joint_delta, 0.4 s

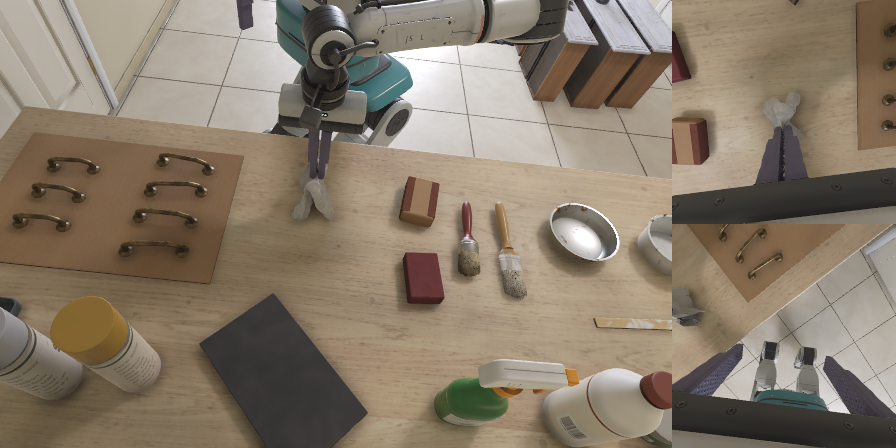R joints 136 -2 -98 70 -43 97 -107, 366 70 250, 0 0 -100, 0 -100 0, 128. L joints -20 118 26 108 116 -84 -106, 393 382 97, 1 -1 -100, 72 -70 1, 3. Torso joints 230. Camera 728 748 666, -41 -37 -83, -75 65 8

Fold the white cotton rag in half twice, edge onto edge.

R500500500501500500500500 L524511479439485516648501
